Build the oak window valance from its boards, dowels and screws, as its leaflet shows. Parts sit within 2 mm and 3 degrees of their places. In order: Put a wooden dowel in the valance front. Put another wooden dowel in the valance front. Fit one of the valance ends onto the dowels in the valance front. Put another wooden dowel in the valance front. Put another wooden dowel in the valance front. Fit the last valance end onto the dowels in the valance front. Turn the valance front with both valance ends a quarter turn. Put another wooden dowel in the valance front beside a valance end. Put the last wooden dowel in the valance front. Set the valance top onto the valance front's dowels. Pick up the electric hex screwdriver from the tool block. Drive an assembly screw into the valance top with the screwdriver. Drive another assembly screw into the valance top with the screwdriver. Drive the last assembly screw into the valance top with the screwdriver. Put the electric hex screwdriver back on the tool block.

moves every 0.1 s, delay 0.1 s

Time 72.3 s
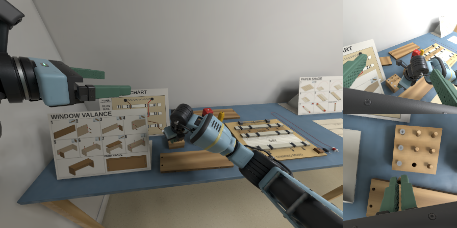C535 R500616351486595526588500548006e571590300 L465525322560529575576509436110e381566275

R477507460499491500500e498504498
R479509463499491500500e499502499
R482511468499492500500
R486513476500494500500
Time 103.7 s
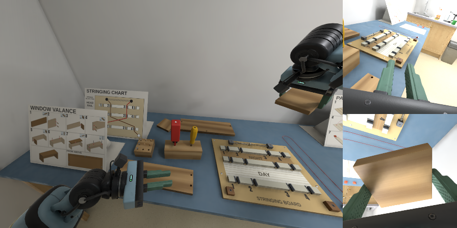C535 R620550345554581522457504590099e630525269 L499594296597517518518500402020e386609244

hold
R488505495500501504500 L500500499500500500487
R475511491499502509500
R464516487498503513500
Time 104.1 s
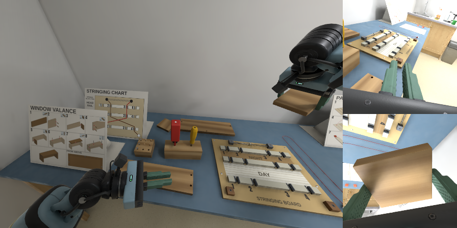C535 R614553343549584521458502591099e630526270 L499594296597517518518500402003e386609245

R457519484498504516500
R454520483498504517500
R453520483497504518500e500504502
R452520483497504518500e501504501
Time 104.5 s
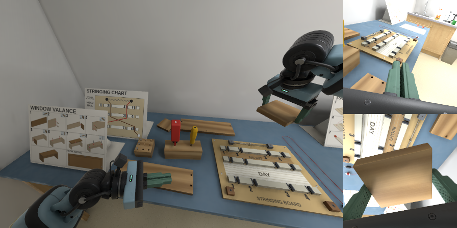C535 R597560337531593517463496593099e630528271 L499594296597517518518500402003e386609245

R452520483498504518500e501505501
R452520483498504518500e501505501
R453520483498504518500
R453518484498504518500
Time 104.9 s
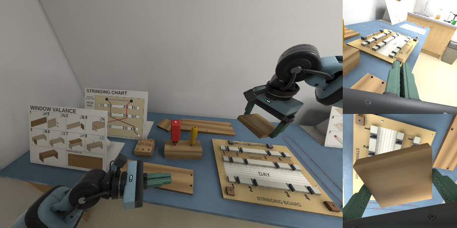C535 R576569330507599513471490595099e629529272 L499594296597517518518500402003e386609245

R453518484498504518500
R452518484498504518500
R451518485498504519500e499508504
R449517488498504518500e497506507
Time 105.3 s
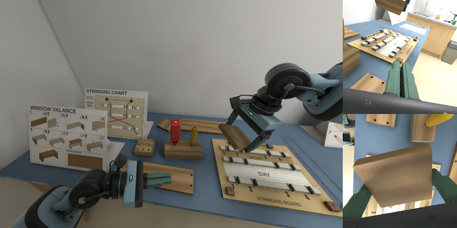C535 R556577323481598511480486597099e629533274 L499594296597517518518500402003e386609245

R448516492498504517500e493506512 L498499501
R447515496498504516500e488506517 L489496504498498504500
R447514500498503516500e485509520 L478492507496496508500
R446513503499503515500e481510523 L468488509494494511500
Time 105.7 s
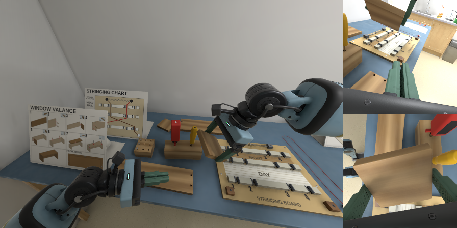C535 R533584320458590510490485598099e626536280 L496593298596522520520499402003e384608245

R446513505499504514500e478509524 L461486511493492513500
R446512505499503514500e476510524 L457484512493492514500
R447512505499503515500e474514523 L457485512493492514500
R448513506499503514500e473515522 L458486512492492514500
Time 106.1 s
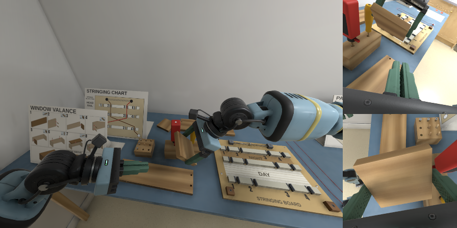C535 R507591323439579510499486599099e613542293 L476585303585545528534494406003e371591247

R448511506499503514500e471515521 L459486513492492514500
R447512505499504514500e469518520 L462491514493492514500
R447512505499504514500e468522518 L466494515493492514500
R448511505499503514500e467525516 L470497517492492514500
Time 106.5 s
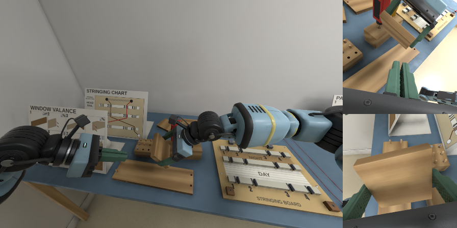C535 R484597325425565512506489599099e599549302 L459581310570565531547492412003e366579250

R448511506499503515500e466529513 L473501518492492514500
R449512506499503514500e465535510 L476504518493492514500
R448510506499503514500e463541506 L477505519493492514500
R448511505499504514500e462546501 L478508520492492514500
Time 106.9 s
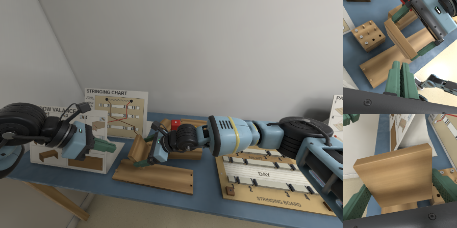C535 R464601327415551514512492599099e588559306 L449582317553579531558493419003e367574255

R449511506499504514500e461547496 L480507520493492514500
R453512505499503513500e462544491 L482508519493493514500
R460512504500503512500e465538489 L485510517494493512500
R471511504500503509500e474528490 L491511514496495509500
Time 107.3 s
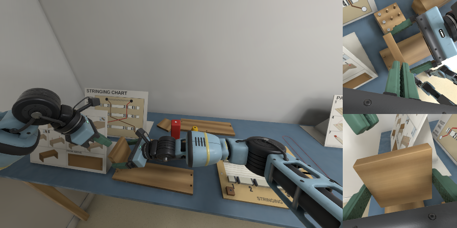C535 R443606330407534517517497598099e571578305 L441585325532591526567497426003e372570264

R483513502500502505500e483520492 L497512511497497505500
R492508501e492510495 L500507507
Re497503498
hold
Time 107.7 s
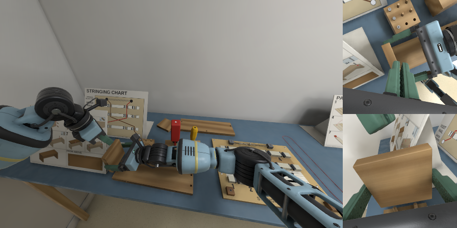C535 R436610331406528519520499598099e562586302 L439589330525594524571499429003e375570268

hold
R501503498 L500501500500500501500
R501507496499499501500 L499503500
R501508496498499501500 L500506500
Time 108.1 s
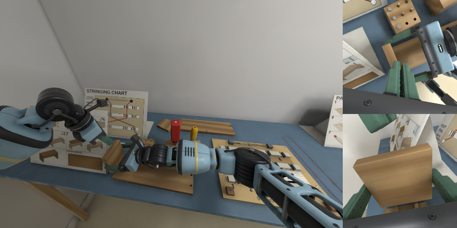C535 R436611330406528519520499598099e562587302 L439590330524594524571500429003e375570268

R501506497 L500508500501500500500
R500505498 L500512500
R500503500 L499514500
R500503500 L500514500
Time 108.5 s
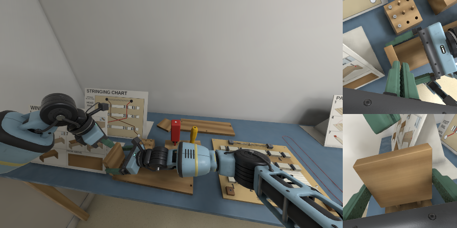C535 R436614329406527518519500598099e563588301 L439594330524594524570501429003e375572267

R500504500 L500512500
R500506500 L500510500
R500505500 L499508500
L499505500
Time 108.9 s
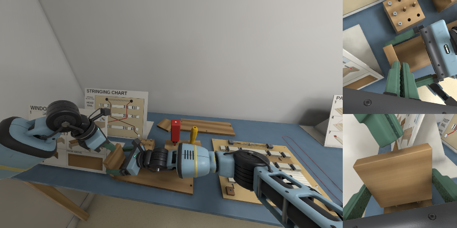C535 R436616329405527518519500598099e562589301 L439599330524594524570501429003e374574266

L500502500
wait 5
L499500501
hold
hold
hold
R500507500 L500507500
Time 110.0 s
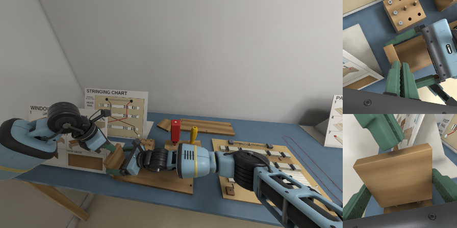C535 R436616329405527518519500598099e562589301 L439600330524594524570501429003e374574265

R500511500 L500514500
R500515500 L499516501
R500518500 L499515501
R500520500 L499518501
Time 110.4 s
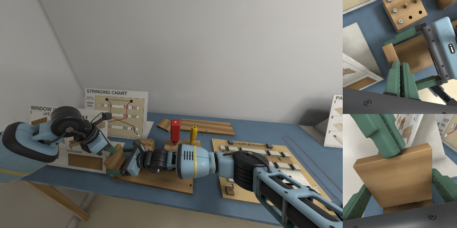C535 R436618330405526518519500598099e561590301 L438604330524594525570501429003e373576264

R500522500 L499520501
R500523500 L499521501
R500523500 L499522501
R500522500
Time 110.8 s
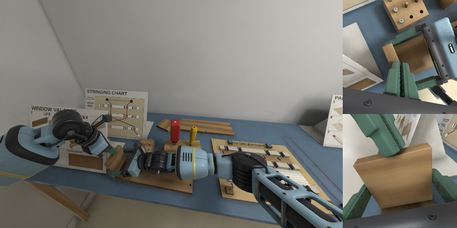C535 R436620330405524518519500598099e560591301 L438606331524593526571502429003e373577264

hold
hold
R500521500 L499522501
L499524501
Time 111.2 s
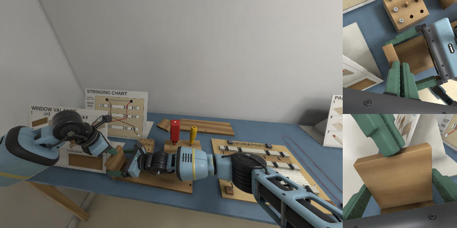C535 R435620330404523518519500598099e560591301 L438606331524593526571502429003e373577264

R500521500
R500520500 L499522501
R500515500499500496500 L499513501
R500509500500500498500 L500504500499500501500
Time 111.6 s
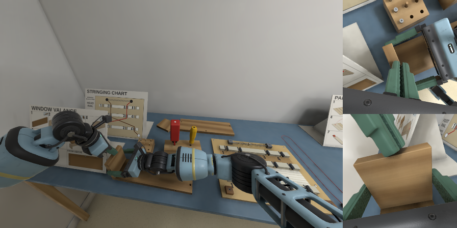C535 R435620330404522518519500598099e560591301 L438606331524593527571502429003e373578264

R500505500500500499500 L500498500
R500502500 L500494500501500500500
R500501500 L500493500
R500501500500500500500
